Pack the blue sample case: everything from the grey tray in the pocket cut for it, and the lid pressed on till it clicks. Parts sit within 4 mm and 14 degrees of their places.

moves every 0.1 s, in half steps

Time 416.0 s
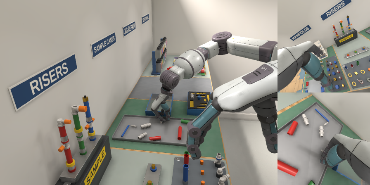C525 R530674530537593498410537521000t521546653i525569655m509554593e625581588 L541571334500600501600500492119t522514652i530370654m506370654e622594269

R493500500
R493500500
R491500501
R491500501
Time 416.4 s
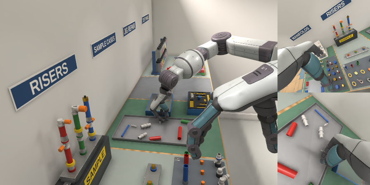C525 R528673530537593498410537521000t521546653i525569655m509554593e624581587 L541570334500600501600500492119t522514652i530370654m506370654e622594269

R493500500
R493500500
R493500500
R493500500
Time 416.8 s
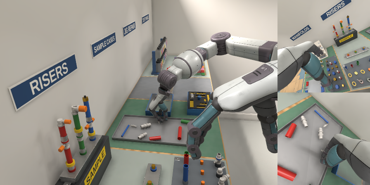C525 R527673530537593498410537521000t521546653i525569655m509554593e623581587 L541570334500600501600500492119t522514652i530370654m506370654e622594269

R494498502
R497488502
R499478503
R497472507
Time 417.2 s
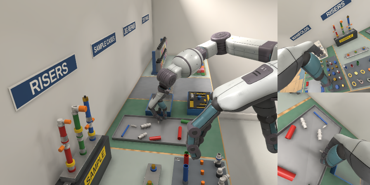C525 R526670531537593498410537521000t521546653i525570655m509554593e623580587 L541571334500600501600500492119t522514652i530370654m506370654e622594269

R488472515
R477480527e496488498
R470492534
R479498523
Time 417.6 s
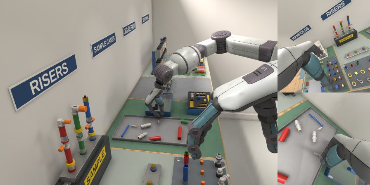C525 R521667536537593497410537521000t521546653i525570655m509554593e623578586 L541571334500600501600500492119t522514652i530370654m506370654e622594269

hold
hold
hold
R500500500
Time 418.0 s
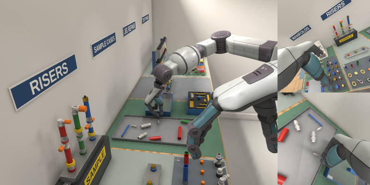C525 R521667536537593497410537521000t521546653i525570655m509554593e622579586 L541570334500600501600500492119t522514652i530370654m506370654e622594269

hold
R496502500500496500500
R494500499500492500500
hold
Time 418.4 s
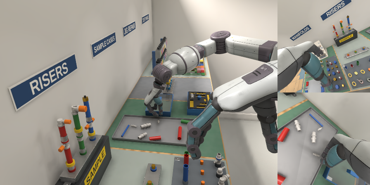C525 R520667536537593499409537519000t521546653i525570655m509554593e622579586 L541571334500600501600500492119t522514652i530370654m506370654e622594269

hold
R500500500
hold
R502502499
R516506485
R529510472
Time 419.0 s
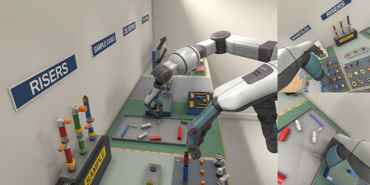C525 R520667536537593499409537518000t521546653i525570655m509554593e622579586 L541571334500600501600500492119t522514652i530370654m506370654e622594269

R531516470500502500500
R524522478
R512526490
R505524497
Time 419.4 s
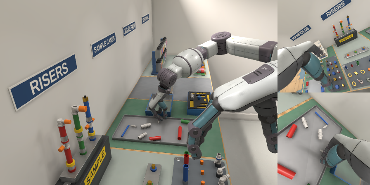C525 R526672530537593499409537519000t521546653i525570655m509554593e623581587 L541570334500600501600500492119t522514652i530370654m506370654e622594269

R497514499
R493504500e492494495
R493500500
R493500500
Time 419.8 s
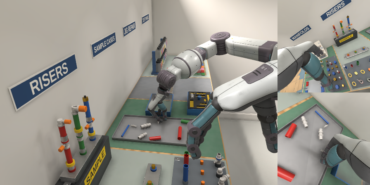C525 R525673530537593498409537519000t521546653i525569655m509554593e622580586 L541570334500600501600500492119t522514652i530370654m506370654e622593269

R493502500
R491500501
R491500501
R493500500i499501501
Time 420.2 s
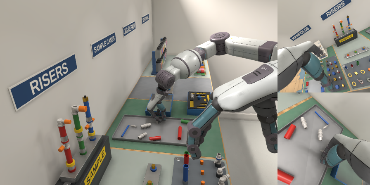C525 R524674531538593498409537519000t521546653i525569655m509554593e621581586 L541571334500600501600500492119t522514652i530370654m506370654e622593269

R493500500
R493500500
R491500501i500502500
R491502501
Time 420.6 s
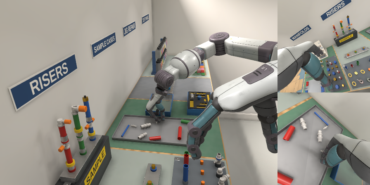C525 R522673530537593498409537519000t521546653i524569655m509554593e620581585 L541570334500600501600500492119t522514652i530370654m506370654e622593269

R493502500
R493500500
R493500500i499503501
R493498500
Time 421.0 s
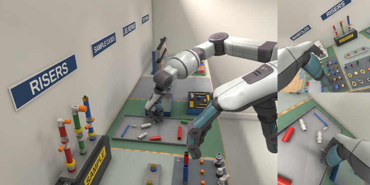C525 R520673530537593498409537519000t521546653i524570655m509554593e619581584 L541570334500600501600500492119t522514652i530370654m506370654e622593269

R496490500
R499480503
R497470507i500499500
R490470514
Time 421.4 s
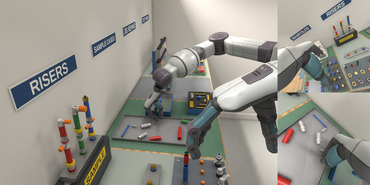C525 R520670531537593498409537519000t521546653i524572656m509554593e619580585 L541571334500600501600500492119t522514652i530370654m506370654e622593269

R479480526
R471492533e491492494
R477500524
hold
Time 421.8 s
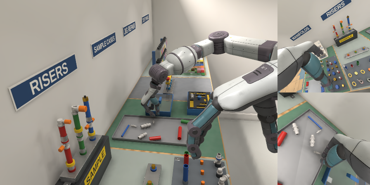C525 R515667537538593498409537519000t521546653i524571656m509554593e618578584 L541570334500600501600500492119t522514652i530370654m506370654e622593269

hold
hold
hold
hold
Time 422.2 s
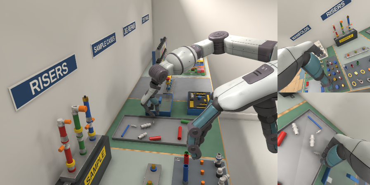C525 R515667536537593498409537519000t521546653i524571656m509554593e618579584 L541570334500600501600500492119t522514652i530370654m506370654e622593269

R500476500t500497500i500502499
R500452500501506502500t500494500i499506499
R500446500501524509500t500491500i499509500
R503458498504542517500t500489500i499511500
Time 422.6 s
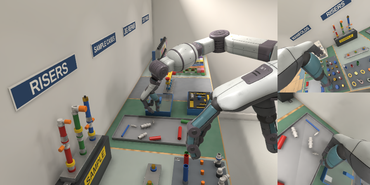C525 R515661536536593497409536522002t521542653i524574655m509554593e620576585 L540571334500600501600500492119t522514652i530370654m506370654e622593269

R502468489506552520500i499507500e512488507
R496476479509556521500t500496500e492488495
R493494471509556518500e476490485
R492508465512554518500
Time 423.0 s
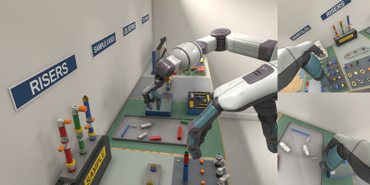C525 R514655533520598490421522557015t521533653i523583655m509554593e620574585 L541571334500600501600500492119t522514652i530370654m506370654e622593269

R492518465514554517500
R495526467515554516500
R494526473516554514500e432508451
R494530473518552512500
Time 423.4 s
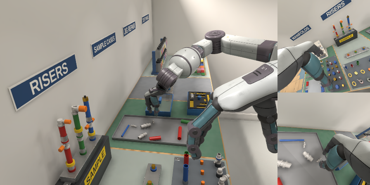C525 R512659526503600496452505588015t521533653i523583655m509554593e609576577 L541570334500600501600500492119t522514652i530370654m506370654e622593269

R493534474517542508500
R494536476512530504500
R496524483506516501500
R500510496503506501500
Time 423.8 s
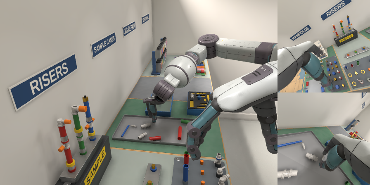C525 R511666522498600504474496596015t521533653i523583655m509554593e598580568 L540571334500600501600500492119t521514652i530370654m506370654e622593269

hold
hold
R487512494
R476526492
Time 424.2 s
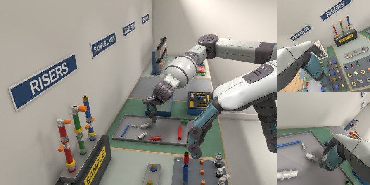C525 R510666522498600504474495597015t521533653i523583655m509554593e598580568 L541570334500600501600500492119t522514652i530370654m506370654e622593269

R477534494e480510480
R486532497
R494524499
R500520500
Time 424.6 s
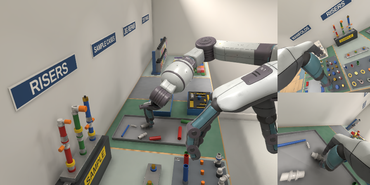C525 R506673521499600504474495597015t521533653i523583655m509554593e594583564 L540571334500600501600500492119t521514652i530370654m506370654e622593269

R500512500
hold
hold
hold
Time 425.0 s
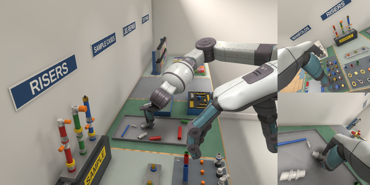C525 R506674521498600504474495597015t521533653i523583655m509554593e594584564 L541570334500600501600500492119t522514652i530370654m506370654e622593269

Rt500503500i500498500
Rt500506500i500495500
hold
Rt500505500i500495500
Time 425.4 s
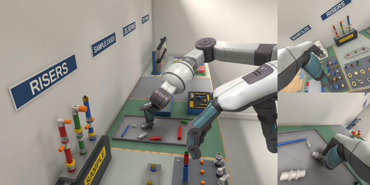C525 R506674521498600504474495597007t521538653i523578655m509554593e594584564 L541571334500600501600500492119t522514652i530370654m506370654e622593269

Rt500504500i500495500
Rt500504500i501495500
Rt500502499i500498499
Rt501506498i501494498m500500498
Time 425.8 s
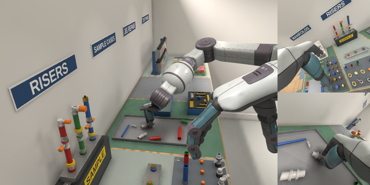C525 R506674521498600504474495597005t521540653i524576655m509554593e594584564 L541570334500600501600500492119t522514652i530370654m506370654e622593269

Rt501510497i502490497m500499496
Rt501511497i502489497
R500496500t501511497i502489497m500500496
R500478500m500500496
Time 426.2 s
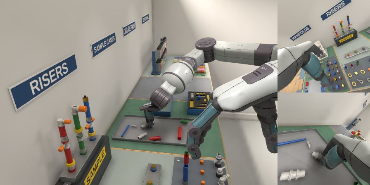C525 R506674521498600504474495597003t521541653i524575655m509554588e594584564 L541571334500600501600500492119t521514652i530370654m506370654e622593269

R500458500500498500500m500500496
R500434500501482497500m500500496e519462519
R505422504500464496500e537450535
R527424523500448496500m500500496e568454561
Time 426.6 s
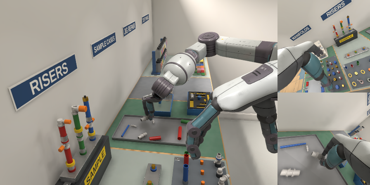C525 R507660521499600504457496590003t521541653i524575655m509554583e598577568 L540571334500600501600500492119t522514652i530370654m506370654e622593269

R553442545500440496500e607468588
R570464564501436497500m500501497e635482598
R580486572501436497500
R587502575501436494500
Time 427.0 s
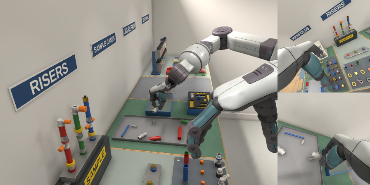C525 R522653535500600506421496562003t521541653i524575655m509555580e624573587 L541570334500600501600500492119t522514652i530370654m506370654e622593269

R584504574502434496500m500501499
R583502573501434497500
R583502573501436497500
R582502571501438497500
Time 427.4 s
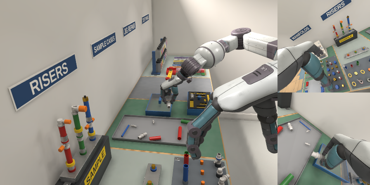C525 R539654550499600509402497519004t521541653i524575655m509556579e658578600 L541570334500600501600500492119t521514652i530370654m506370654e622593269

R579504570501440497500
R571502566500444500500
R566502562500448500500
R565504560502450499500e597524495
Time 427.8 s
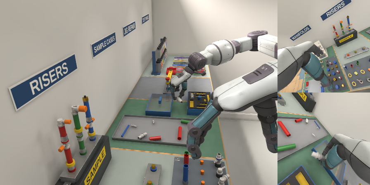C525 R554654563495599509402497478004t521541653i524575655m509556579e686583602 L541570334500600501600500492119t522514652i530370654m506370654e622593269

R564504559502450499500e581526493
R564502559501450497500e568522492
R565502560501450497500e558518491
R566502562502448499500e553520490
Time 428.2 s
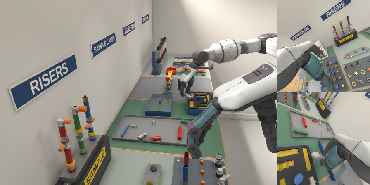C525 R568654575492599509417498444004t521541653i524575655m509556579e701588600 L541570334500600501600500492119t522514652i530370654m506370654e622593269

R571504566502446499500
R576502570500442500500t502511497
R581502574500438500500
R579502575503438501500
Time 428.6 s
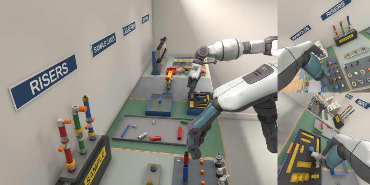C525 R584654590486599506448498415004t522541653i524575655m509556579e711592598 L541570334500600501600500492119t522514652i530370654m506370654e622593269

R572502568502446499500e508508497
R560502556501462497500e509512496
R544502543501480497500
R524500523501492497500
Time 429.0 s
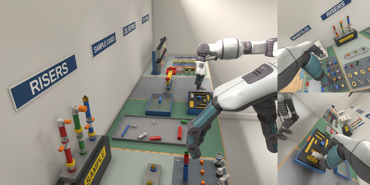C525 R595655600483599504469498405004t522541653i524575655m509556579e714594597 L541570334500600501600500492119t522514652i530370654m506370654e622593269

hold
hold
R498502501501500497500
R498506501500502500500t502509498i501491498
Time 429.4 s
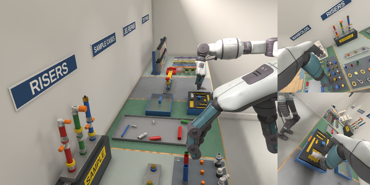C525 R596655600485599504470499405004t522541653i524575655m509556579e714594597 L541571334500600501600500492119t522514652i530370654m506370654e622593269

R497518499499506503500t502507498i500493498
R497528499499510506500t501506499i500494498
R496528500500510507500t500505499i500495498
R496524500502508506500t500504499i500496499m500500501
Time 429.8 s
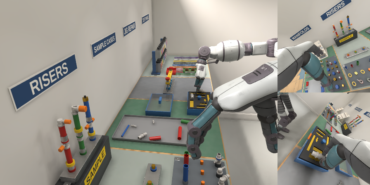C525 R594660600481598505464497407005t522540653i524575655m509556579e716595596 L541570334500600501600500492119t522514652i530370654m506370654e622593269

R497520499m500500502
R499514498m500499503
R500506500
R504502500t501503499i501496499m500500502
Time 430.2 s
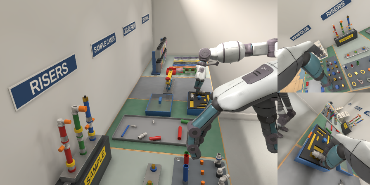C525 R594663600481598505463498407004t522540653i524576655m509555582e716595596 L541571334500600501600500492119t522514652i530370654m506370654e622593269

R506500498m500500502
R508500497
R508500497i500497499
R506500498t500504499m500500501
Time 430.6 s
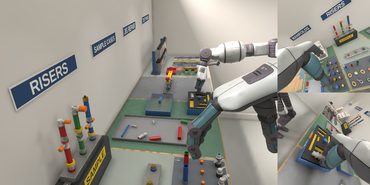C525 R596663600480598505463498407005t522540653i524576655m509555584e718595596 L541570334500600501600500492119t522514652i530370654m506370654e622593269

R504500500
Rm500500501
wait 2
Rt501502500i500498500
Rt500501500i500499500
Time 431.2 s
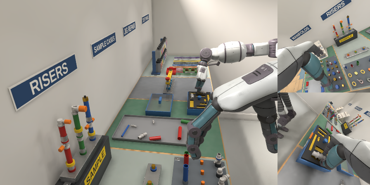C525 R596663600481598505463498407005t521540653i524576655m509555585e718595595 L541571334500600501600500492119t522514652i530370654m506370654e622593269

Rt500499500i500500499
Ri500501500
Rt500499500i500501500
Rt501499500i500501500
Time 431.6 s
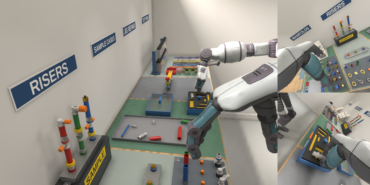C525 R596663600481598505463498407007t521539653i523578655m509555585e718595595 L541571334500600501600500492119t522514652i530370654m506370654e622593269

Rt501498500i500502500
Rt500498500
Rm500500503
Rt500499500m500499504
